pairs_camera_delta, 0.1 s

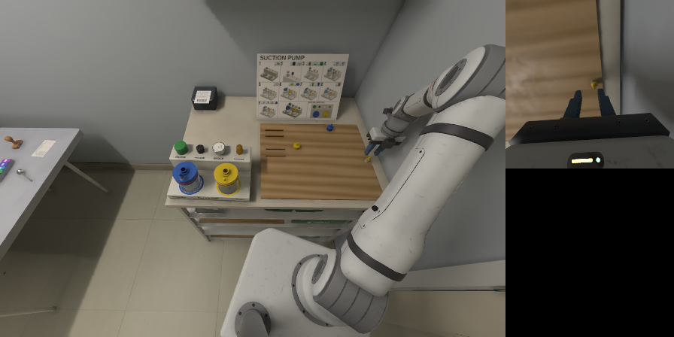R 502 -69 804, -1 55 84, 100 6 -2, 30. Base. Head 20 57. Camera 717, 0 -54 -84

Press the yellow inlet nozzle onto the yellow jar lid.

position x=+11 y=-1 z=+3 rotation rx=+0.1 ry=+0.2 rz=-0.1 | base forward=+0 left=+0 turn_left=+0.0
